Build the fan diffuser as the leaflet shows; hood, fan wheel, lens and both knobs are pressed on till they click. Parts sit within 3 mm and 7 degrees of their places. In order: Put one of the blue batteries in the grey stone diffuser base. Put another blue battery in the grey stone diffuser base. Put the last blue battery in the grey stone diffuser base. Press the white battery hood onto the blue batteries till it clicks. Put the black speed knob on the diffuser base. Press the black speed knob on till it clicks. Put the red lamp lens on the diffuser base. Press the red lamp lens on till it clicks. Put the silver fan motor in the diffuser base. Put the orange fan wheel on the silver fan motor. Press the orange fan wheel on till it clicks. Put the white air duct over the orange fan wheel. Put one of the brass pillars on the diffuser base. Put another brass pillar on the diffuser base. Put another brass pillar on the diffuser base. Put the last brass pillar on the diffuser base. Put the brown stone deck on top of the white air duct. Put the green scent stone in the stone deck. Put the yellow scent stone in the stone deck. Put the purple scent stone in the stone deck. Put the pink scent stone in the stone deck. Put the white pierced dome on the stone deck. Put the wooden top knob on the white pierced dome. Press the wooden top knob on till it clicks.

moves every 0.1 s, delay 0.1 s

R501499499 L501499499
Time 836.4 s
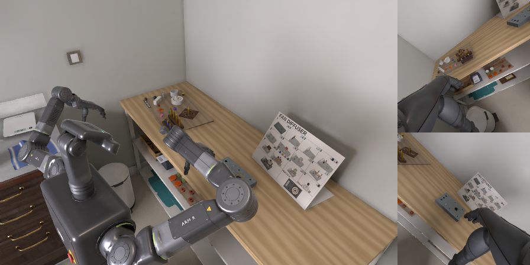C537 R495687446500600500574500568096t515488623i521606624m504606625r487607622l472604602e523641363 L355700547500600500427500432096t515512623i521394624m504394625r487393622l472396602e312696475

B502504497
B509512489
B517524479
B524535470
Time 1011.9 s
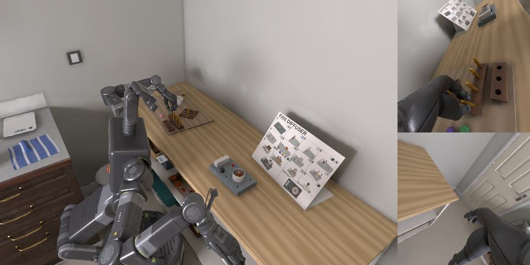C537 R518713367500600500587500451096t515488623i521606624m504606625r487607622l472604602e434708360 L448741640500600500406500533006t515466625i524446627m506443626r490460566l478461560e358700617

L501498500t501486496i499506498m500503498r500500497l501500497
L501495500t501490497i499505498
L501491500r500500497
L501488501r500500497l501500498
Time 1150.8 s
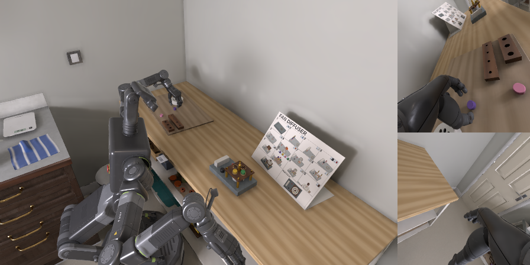C537 R518714367500600500587500451096t515488623i521606624m504606625r487607622l472604602e434708360 L452747668500600500415500552046t515484625i524423625m506423626r490460566l479461559e382701628

L500500500
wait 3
L500506500t500495500i500505500m500505500
L499513500
L499514500t500495500i500505500m500505500
L500510500t500495500i500505500m500505500
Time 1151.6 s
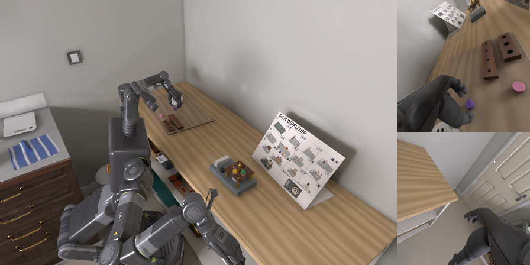C537 R518714367500600500587500451096t515488623i521606624m504606625r487607622l472604602e434708360 L451750668500600500415500552039t515480625i524427625m506426626r490460566l479461559e382701628

L500505500i500505500m500505500
Lt500496500i500505500m500505500
Lt499495500i500505500m500506500
Lt499495500i500505500m500505500
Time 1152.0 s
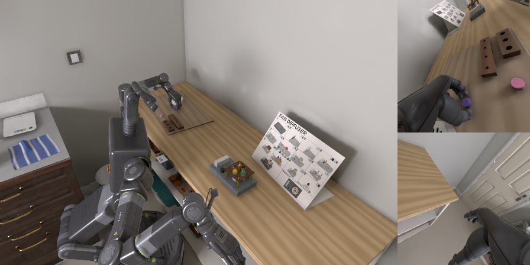C537 R518714367500600500587500451096t515488623i521606624m504606625r487607622l472604602e434708360 L451753668500600500415500552029t516476625i524432625m506432626r490460566l479461559e381701628

Lt500495500i500505500m500506500
Lt500495500i500505500m500506500
Lt500495500i500505500m500506500
Lt500499500i500506500m500501500
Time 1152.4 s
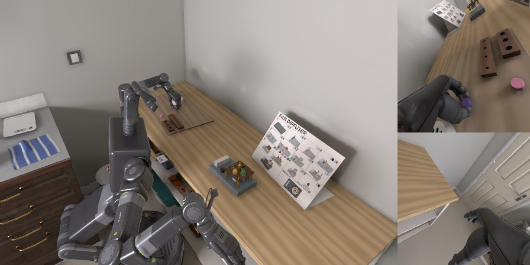C537 R518714367500600500587500451096t515488623i521606624m504606625r487607622l472604602e434708360 L451753668500600500415500552018t515471625i524438626m506438626r490460566l479461559e381701628

Lt500495498i499502499m500503498r500500499
L501498500t501490497i499503498m500504497r500499498l500499499
L501495500t501487496m500505497r500500497l500500497
L501490498t501490498m500504499r500500497l501500497
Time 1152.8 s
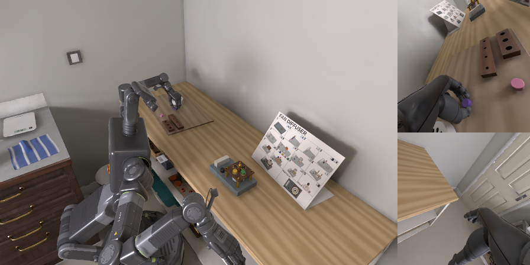C537 R518714367500600500587500451096t515488623i521606624m504606625r487607622l472604602e434708360 L451752668500600500415500552016t515470625i524440625m506439625r490460566l479461559e381701628

L505481491500499500500r500500497l501500497
L510473481500497500500i499504499m499505498r500500497l501499497
L519476465500495500500r500500497
L526484451500493500500r500500497l500500498
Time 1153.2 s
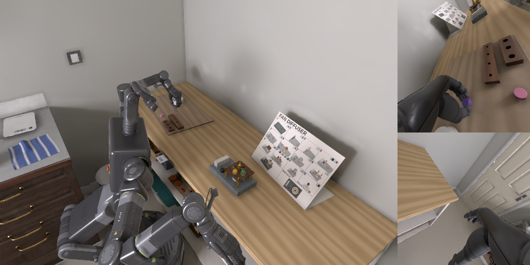C537 R518713367500600500587500451096t515488623i521606624m504606625r487607622l472604602e434708360 L453745664500600500414500551015t515469625i524439625m506439626r490460562l479461555e379700627

L529489444499492500500t500491497i499505499m500505498r500500497l500500498
L530490443499492500500t500490497
L530490443498492500500t500489497m500506498r500499498l500499499
L530490443498492500500t501488497i499505498l500499499
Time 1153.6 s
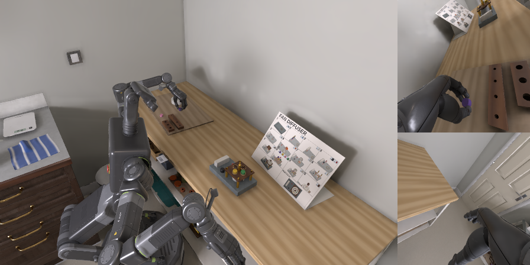C537 R518714367500600500587500451096t515488623i521606624m504606625r487607622l472604602e434708360 L465740642500600500409500541015t515469624i524439626m506439625r491460558l479460552e374699625

L530490444499492500500
L529491444499492500500r499499499l500499499
L530490443498492500500
L529490445498492500500
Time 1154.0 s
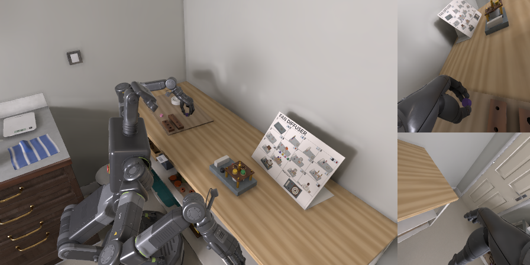C537 R518714367500600500587500451096t515488623i521606624m504606625r487607622l472604602e434708360 L478736618500600499405500531015t515469624i524439625m506439626r490459557l479459551e379699627

L529490445499492500500r500499499l500499500
L529490444499492499500e547500506
L530490444499492499500e554497503
L529490445499492500500e558495500
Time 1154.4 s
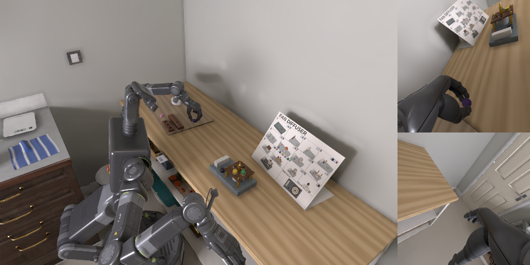C537 R518714367500600500587500451096t515488623i521606624m504606625r487607622l472604602e434708360 L490732594500600497402501520014t515469624i524439625m506439626r490458556l478458551e396701630

L529491444498492500500
L529490445498492500500t500489496r500499499
L529490445499492500500
L529490444499492500500
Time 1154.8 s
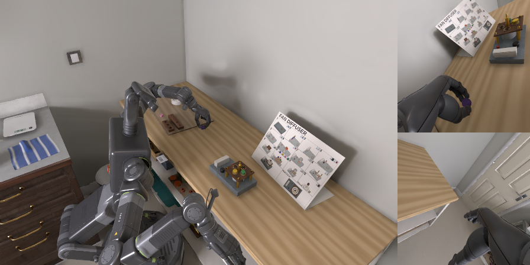C537 R519714367500600500587500451096t515488623i521606624m504606625r487607622l472604602e434708360 L503728571500600496400501508014t515469624i524439625m506439626r490458556l478458551e423699628

L528490445499492500500e564486468
L528490445499492499500e560484462
L528490444499492499500e557484455
L528490444499492500500e552487452
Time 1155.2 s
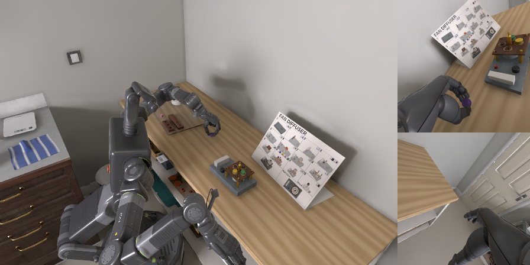C537 R519714367500600500587500451096t515488623i521606624m504606625r487607622l472604602e434708360 L516724547501600495400501497014t515469624i524440625m506439626r490457556l478458551e450694616

L528489444499492500500e547486447
L528490445499492500500e541485443
L528490445499492499500
L527490445499492499500
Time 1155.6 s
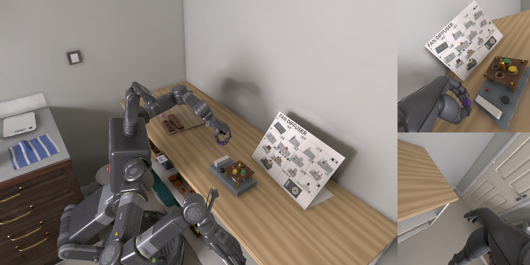C537 R519714367500600500587500451096t515488623i521606624m504606625r487607622l472604602e434708360 L528720523501600494401500485014t515469624i524440625m506439626r490457556l478458551e471687594

L526493447499492499500t499490497
L524498452499493499500
L516512467497496499500e510503465
L508525484496498498500
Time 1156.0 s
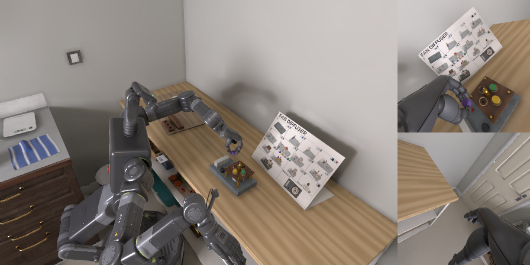C537 R519714367500600500587500451096t515488623i521606624m504606625r487607622l472604602e434708360 L540718500502600493404500473014t515469624i524440625m506439626r490457556l478458551e481684568

L502531497496499498500
L499527501496500499500
L498516501
hold
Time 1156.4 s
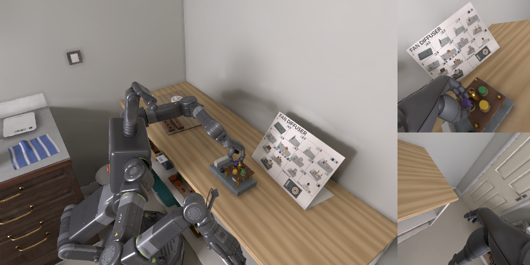C537 R519714367500600500587500451096t515488623i521606624m504606625r487607622l472604602e434708360 L542729496504599488404500471014t514469624i524440625m506439626r490457556l478458551e483691567

hold
hold
hold
hold
